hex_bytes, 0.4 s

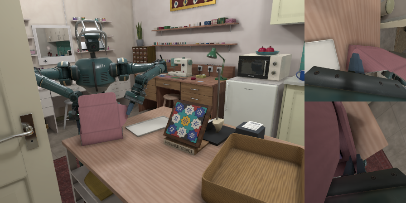R -457 504 1138, 0 100 1, -95 0 -31, 9. L -159 404 1124, -40 86 -31, -85 -47 -21, 0. Base. Camera 557, -1 29 96, 100 4 0

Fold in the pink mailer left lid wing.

7FB802800800800800FFF66B9D78B08E39AC895FFF800800800
